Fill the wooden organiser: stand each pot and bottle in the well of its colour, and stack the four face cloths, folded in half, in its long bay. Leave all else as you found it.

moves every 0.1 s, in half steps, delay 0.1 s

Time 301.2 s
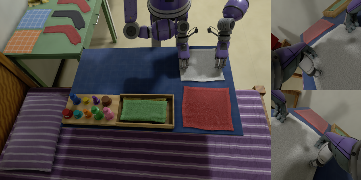C559 R544743433500600498498498400054t515513624i521582626m504581625r487582622e469691461 L592743430500600499513501599054t515487625i521419625m504418625r487418622e635671513

R500506500 L500504500
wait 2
Rt500502500i500498500m500498500r500498500 Lt500498500i500502500m500502500r500502500
Rt501507500i500496500r500494500 Lt501494500i500504500r500506500
Rt501514499i500492500m500496500 Lt501487498i500507499m500504499
Rt501520497i500490498m500495499 Lt501482497i499510499m500505499r500504500
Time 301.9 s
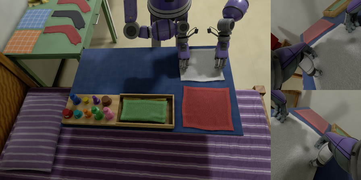C559 R544744433500600498498498400049t515515624i521579626m504580625r487577622e469691461 L592744430500600499513501599048t515484624i521422625m504420625r487423622e635671513

Rt502521496i500489498m500493499r500497499 Lt501482497i499510499m500506499r500504500
Rt501513498i500491499m500493500r500495499 Lt501490499m500506500r500505500
Rt500503500i500495500r500494500 Lt500498500m500505500r500506500
Rt499497501r500494500 Lt500502501i500502500r500506500
R499504504502500501500t499496501i500499500 Lt499504501r500503500
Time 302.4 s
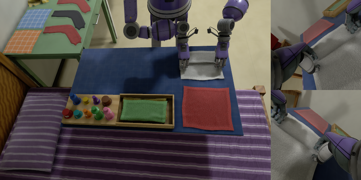C559 R544744433500600498498498400023t516533622i521570625m504573625r487571622e469691461 L592744429500600499513501599025t516469622i520430625m504427624r487430622e635671513

Rt499492502i500502501m500500501r500501500 Lt499507502i500498501m500500501r500498500
Rt500489502i500504501m500502501r500506500 Lt499510502i500496501m500498501r500494500
Rt500489502i500505501m500503501r500507500 Lt499510502i501495501m500497501r500493500
Rt500490501i500505500m500503500 L502504501t500509500i501495500
Rt500491501i500505500 Lt500508500i501495500
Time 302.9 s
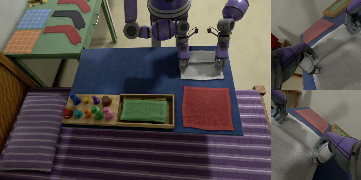C559 R544744433500600498498498400034t515524624i521572625m504574625r487575621e469691461 L592744430500600499513501599035t515477624i521428625m504426625r487425622e635671513

Rt500491501 Lt500507500m500497500
Ri500504501 Lt500506500i500496500
Rt500500501i501500500m500501500r500495500 Lt500498500i499500500m500500501r500506500
Rt500506499i500496500m500499500r500494500 Lt501491499i500504500m500503500r500507500
Rt500511498i500494499m500497500 Lt501483497i500509499m500505499
